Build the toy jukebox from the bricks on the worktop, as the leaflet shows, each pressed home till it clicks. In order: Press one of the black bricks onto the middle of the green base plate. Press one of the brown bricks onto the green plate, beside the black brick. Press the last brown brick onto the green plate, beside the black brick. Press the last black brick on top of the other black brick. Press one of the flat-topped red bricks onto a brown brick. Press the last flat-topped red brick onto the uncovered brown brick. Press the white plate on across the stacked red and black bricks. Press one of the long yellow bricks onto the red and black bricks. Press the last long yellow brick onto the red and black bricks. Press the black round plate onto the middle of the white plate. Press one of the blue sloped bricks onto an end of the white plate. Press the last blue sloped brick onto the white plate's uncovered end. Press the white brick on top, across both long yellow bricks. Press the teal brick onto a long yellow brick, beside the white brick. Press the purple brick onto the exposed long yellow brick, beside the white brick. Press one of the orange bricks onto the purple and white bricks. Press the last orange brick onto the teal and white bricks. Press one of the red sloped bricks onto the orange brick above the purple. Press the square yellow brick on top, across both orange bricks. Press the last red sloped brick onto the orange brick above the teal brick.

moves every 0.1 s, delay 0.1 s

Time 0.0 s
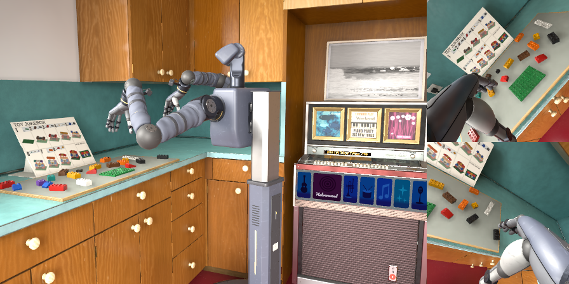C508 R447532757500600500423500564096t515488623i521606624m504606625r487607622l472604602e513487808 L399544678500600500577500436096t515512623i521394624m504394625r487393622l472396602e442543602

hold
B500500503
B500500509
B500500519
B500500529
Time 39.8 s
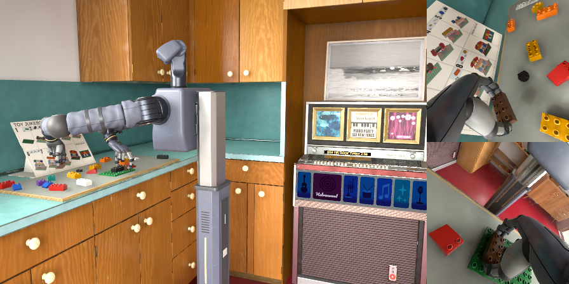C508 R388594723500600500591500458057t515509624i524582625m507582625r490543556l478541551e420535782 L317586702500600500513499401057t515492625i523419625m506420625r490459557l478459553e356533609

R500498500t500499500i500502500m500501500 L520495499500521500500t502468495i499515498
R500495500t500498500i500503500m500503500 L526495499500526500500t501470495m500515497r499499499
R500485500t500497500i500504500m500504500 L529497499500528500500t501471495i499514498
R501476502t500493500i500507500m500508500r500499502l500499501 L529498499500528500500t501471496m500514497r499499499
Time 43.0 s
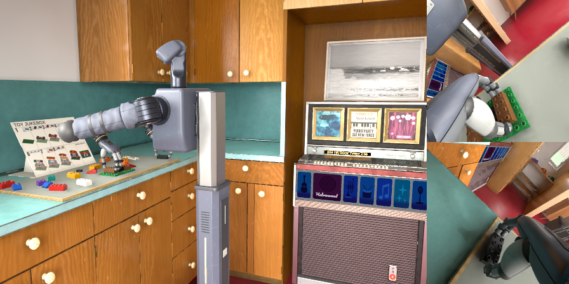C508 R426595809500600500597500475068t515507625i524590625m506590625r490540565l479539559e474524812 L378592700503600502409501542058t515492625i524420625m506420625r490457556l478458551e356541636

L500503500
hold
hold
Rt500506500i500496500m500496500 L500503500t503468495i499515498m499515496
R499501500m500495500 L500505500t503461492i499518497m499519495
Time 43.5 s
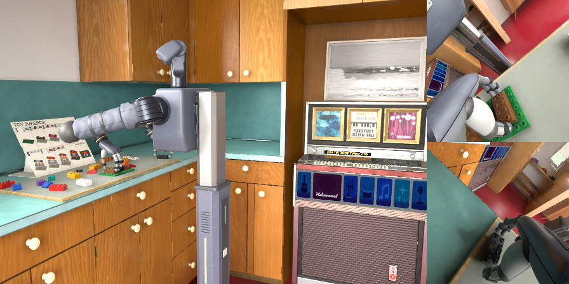C508 R426595809500600500597500475075t515502624i524592626m507592625r490540566l479539559e474524812 L379593701503600503409501542058t515492625i524420625m506420625r490457556l478458551e356542636

Rt500506500i500496500m500495500 L500507500t503460491i498519497
Rt500506500i500495500m500495500 L500510500
Rt500505500m500495500 L500513500
R499499500t500505500i500495500m500495500 L500515500
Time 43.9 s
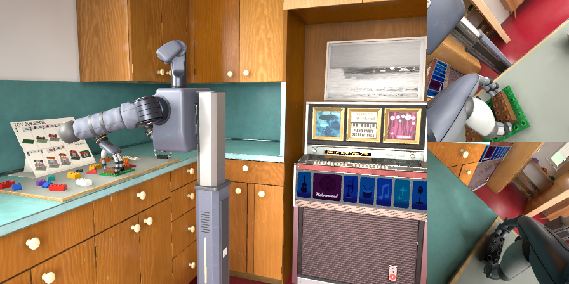C508 R426595809500600500597500475063t515508624i524587626m507587625r490540566l479539559e474524812 L379593701502600504409501542057t515492624i523420625m506420625r490457556l478458551e356542636

R499495500t500506500i500498500m500497500 L500513500
R499490501t501521498i499491500m500491499r500500498l500500498 L500511500
R499481501t502535493i499485499m499485497r500500497e503490501 L500505500
R499475501t503538491i499482498m499482496l501500497 L500500500499499500500
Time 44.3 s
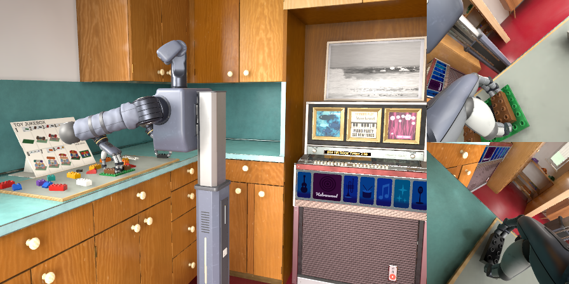C508 R426593809500600500597500475059t515510624i524585626m507585625r490540566l479539559e474523812 L379595701502600504409501542057t515492624i523420625m506420625r490457556l478458551e356543636

R499482500t503538490i499480497m499480495r500500497 L500499500
R500493500i499479497r500500497l501501498
R500499500l501500498
Rr500500497l500500498
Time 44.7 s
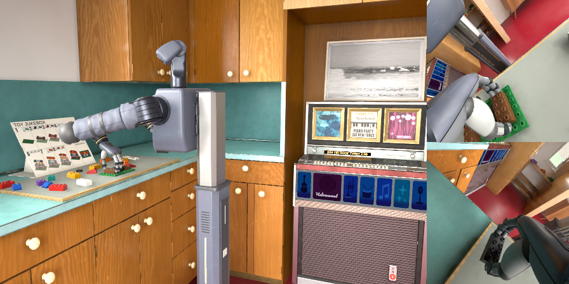C508 R426586809500600500597500475057t515512624i524584625m506585625r490540562l479540556e475520813 L379594700502600503409501541057t515492624i523420625m506420625r490457556l478458551e356542636

hold
Rr500501497l500500498
hold
Rr500501498l500501498 L500499499
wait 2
Rr499501499l500501499
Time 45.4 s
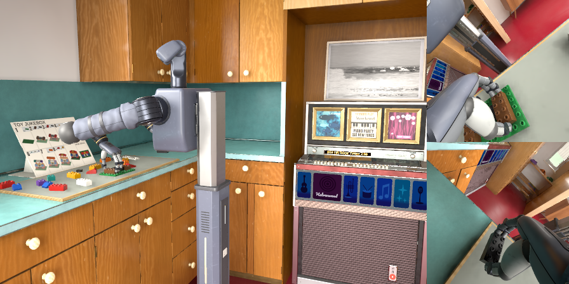C508 R426586809500600500597500475057t515512624i524584625m506585625r490541557l478541552e475520813 L379594700502600503409501541057t515492624i523420625m506420625r490457556l478458551e356542636

hold
R497498494500503500500t502534492i498482498m500482496l500501499 Lt501479498i500510499m500510498
R493496484500508500500t502532493i498483498m500483497r500502499 L500499500t501500500i500501500m500501500
R487495471500515500500t502530494i499484499m500484497 L500498500t500501500i500498500m500499500
R482495459500521500500t502529494m500485497 L500497500t500502500i500497500m500497500
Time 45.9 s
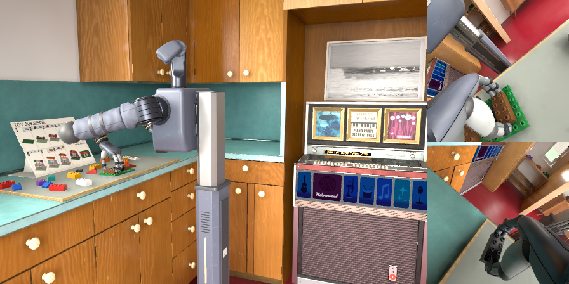C508 R424585804500600500594500467057t515512624i523585625m506585625r490543556l478542551e474520813 L379594700502600503409501541060t515494624i523419625m506419625r490457556l478458551e356542635

R479496453500525500500t502528495i499485499e484500498 L500491500t500502500i500496500m500496500
R477497450500526500500t502527495e485499498 L500481500t500506500i500493500m500492500r500501502l500501501
R478498450500526500500i498486498m499486497e487501498 L497477493500499500500t500510500i500487500m500486500r500500504l501503503
R478499450500526500500t502527495e487502498 L491482482500498500500t500508500r500501505l501502505
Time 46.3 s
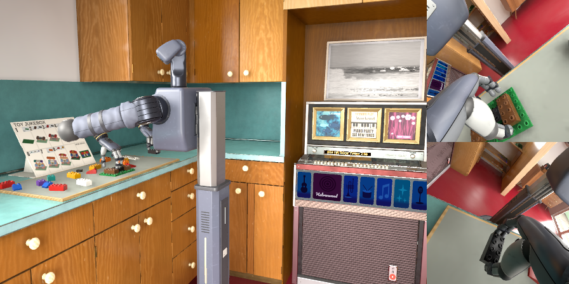C508 R415584784501600501577500436058t515512624i524585626m507585625r490543556l478542551e468520812 L378588700502600503409501541071t515498624i523413625m506413625r490457557l478459551e356540636

R478499449500526501500i499486499e487502497 L483487469500497500500t500503500m500493500r500501503e497491467
R477499449500526501500t501526495e488502497 L477493455499495500500r500503504l500500502e499489454
R477499449499526501500e488502497 L473497447499494500500r500502504l500499503
R478500449499527500500e486501496 L473500445499493500500
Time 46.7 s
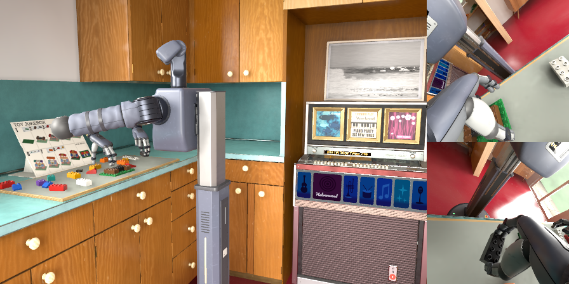C508 R405583763501600501547501412058t515512624i523585625m506584625r490543556l478542551e462521810 L371583685502600503407501535085t515504624i523404625m506403625r490460562l478461556e354536622

R478500450500527500500e484500495 L473501446499493500500l500500503
R478500450500526501500e482498494 L472502446499494501500r500500502
R477499450499526501500e481498493 L472502446498494501500
R477499450499526501500e477495491 L472502446498494500500l501500501
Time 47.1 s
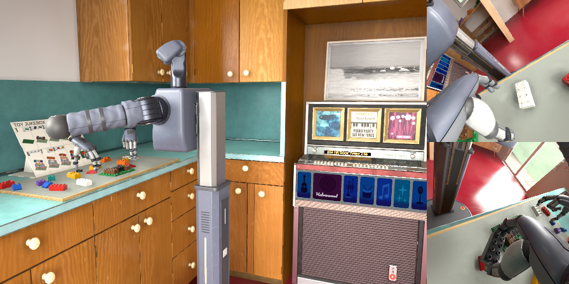C508 R396583741502600501510501400058t515512624i523584625m506584625r490543556l478542551e454521808 L359584661501600502403500526085t515504624i523404625m506403625r490460566l478461559e359533600

R477501450500526501500 L472503446499493500500
R478503450500526501500 L472503446499493501500
R480505455500523501500 L476503451499495501500
R484506465500518501500e473487483 L481503463499496500500
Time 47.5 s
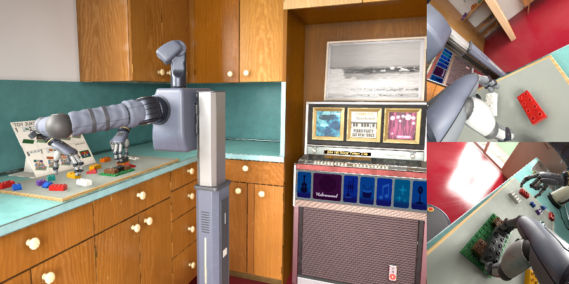C508 R386584720503600501472501404058t515512624i523584625m506584625r490543556l478542551e442518802 L347585638500600501401500516085t515504624i523404625m506403625r490460566l479461560e366531584

R490505479500512501500e481489486 L488503478499497500500
R496503492 L495501491
R500501499499501501500 L500500499
hold
